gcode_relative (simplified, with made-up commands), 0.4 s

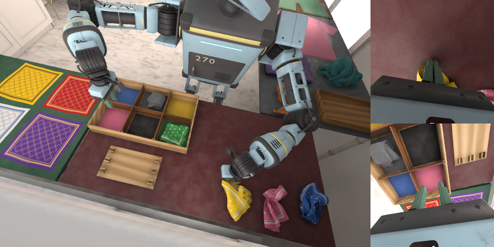R 417 -391 213, 0 1 -100, 100 -1 0, 30. L 553 178 13, 1 0 -100, -21 98 0, 2. Base. Camera 785 -43 793, -51 -4 -86, -22 97 9

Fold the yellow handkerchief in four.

T1 G91 G1 X-1.3 Y13.9 Z1.1 A2.3 B-0.3 C-0.8 S30.0
T2 G91 G1 X-2.8 Y-0.1 Z13.0 A-0.4 B0.2 C-0.1 S0.0
